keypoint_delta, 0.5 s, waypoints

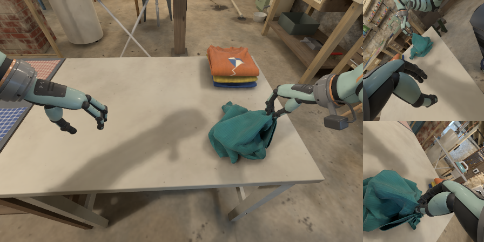R 243 324 288, -4 100 6, -56 -7 83, 0, tips 14 36 105, 18 48 105, 5 44 106. L -194 281 210, -1 100 0, -95 -1 -31, 40, tips 13 -13 104, 18 -66 105, 4 -66 105. Base. Head -3 35. Camera 440, 1 78 63, 100 -1 0

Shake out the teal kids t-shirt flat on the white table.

R484459492491499515491497515t501521491i499490497m499491496 L500500500496500498504501501t500500500i500500500m500500500 B500500500
